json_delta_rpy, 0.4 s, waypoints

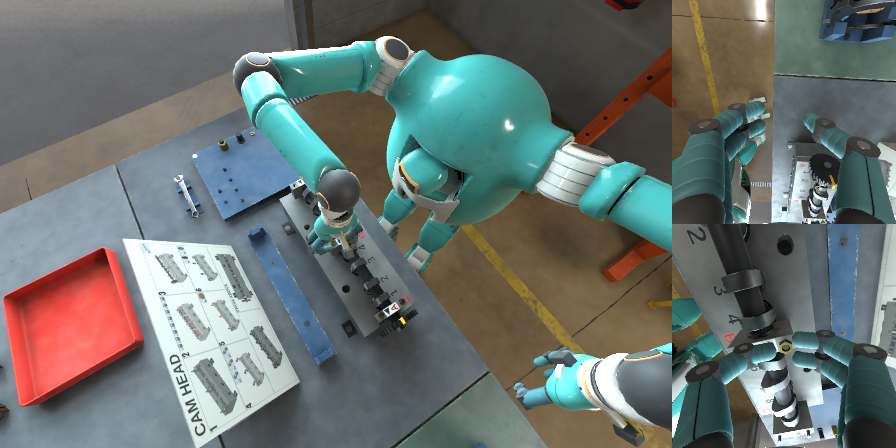R 419 -58 149, 5 -2 -100, 91 -42 5, 15, tips 0 -16 130, 12 16 130, -12 16 130. L 384 391 227, -1 1 -100, 97 -26 -1, 42, tips 0 31 145, 12 -29 146, -12 -29 147. Base. Camera 597 123 822, -29 -29 -91, -68 73 -1

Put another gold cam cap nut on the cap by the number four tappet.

{"right": {"position": {"x": -14.9, "y": -32.0, "z": 34.3}, "rotation": {"roll": 0.1, "pitch": 0.2, "yaw": 0.0}, "thumb": {"thumb_x": 0.0, "thumb_y": 0.1, "thumb_z": 0.0}, "index": {"index_x": 0.0, "index_y": -0.2, "index_z": 0.0}, "middle": {"middle_x": 0.0, "middle_y": -0.5, "middle_z": 0.0}}, "left": {"thumb": {"thumb_x": 0.0, "thumb_y": -0.7, "thumb_z": 0.5}, "index": {"index_x": 0.0, "index_y": -0.1, "index_z": -0.1}, "middle": {"middle_x": 0.0, "middle_y": 0.1, "middle_z": -0.1}}}
